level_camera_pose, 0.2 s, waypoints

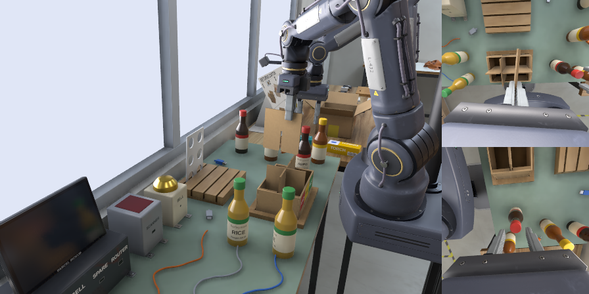R 301 355 1170, 0 100 0, -92 1 40, 44. L 201 288 983, 0 100 0, 52 0 86, 3. Base. Camera 555, 1 37 93, 100 -2 0
R575589543500600500408501540044 L550572496500600500552500586003 B500500500

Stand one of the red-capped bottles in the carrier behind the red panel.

L557573493500600500541500591000
